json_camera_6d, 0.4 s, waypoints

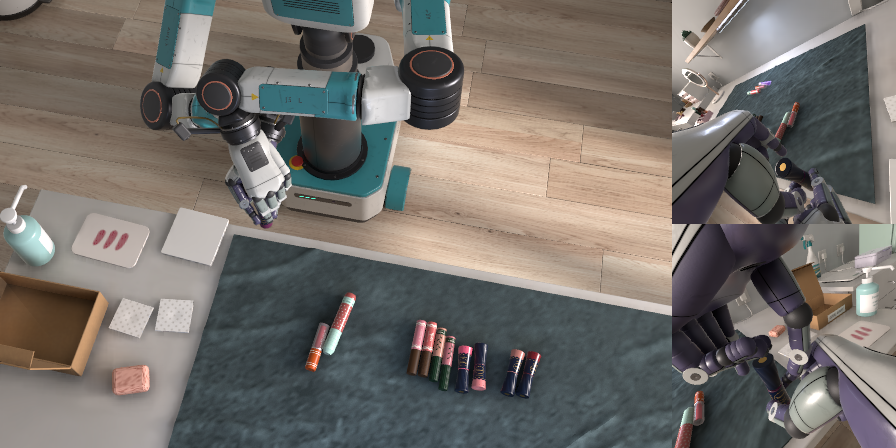R -129 -16 1391, 34 92 17, -92 37 -15, 1, tips 16 31 122, 16 61 122, 7 33 70, -8 29 64, -17 31 56. L -128 -35 1347, 4 47 88, -49 -76 43, 25, tips 15 -17 122, 15 -78 123, 7 -35 84, -9 -31 78, -18 -32 69. Camera 1326, -3 -46 -89
{"right": {"position": [-0.129, -0.016, 1.391], "rotation": [0.203, 0.108, -0.973, -0.917, 0.371, -0.150], "gripper": 0.001, "thumb": [0.016, 0.031, 0.122], "index": [0.016, 0.061, 0.122], "middle": [0.007, 0.033, 0.070], "ring": [-0.008, 0.029, 0.064], "little": [-0.017, 0.031, 0.056]}, "left": {"position": [-0.128, -0.035, 1.347], "rotation": [-0.872, 0.448, -0.197, -0.488, -0.761, 0.426], "gripper": 0.025, "thumb": [0.015, -0.017, 0.122], "index": [0.015, -0.078, 0.123], "middle": [0.007, -0.035, 0.084], "ring": [-0.009, -0.031, 0.078], "little": [-0.018, -0.032, 0.069]}}

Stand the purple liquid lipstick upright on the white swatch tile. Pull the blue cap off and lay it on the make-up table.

{"right": {"position": [-0.129, -0.015, 1.391], "rotation": [0.270, 0.077, -0.960, -0.858, 0.472, -0.204], "gripper": 0.000, "thumb": [0.018, 0.049, 0.115], "index": [0.019, 0.043, 0.116], "middle": [0.007, 0.033, 0.070], "ring": [-0.008, 0.029, 0.063], "little": [-0.017, 0.031, 0.057]}, "left": {"position": [-0.130, -0.048, 1.322], "rotation": [-0.999, 0.042, 0.022, -0.027, -0.884, 0.466], "gripper": 0.025, "thumb": [0.015, -0.017, 0.122], "index": [0.015, -0.078, 0.123], "middle": [0.006, -0.037, 0.087], "ring": [-0.009, -0.031, 0.078], "little": [-0.018, -0.032, 0.071]}}
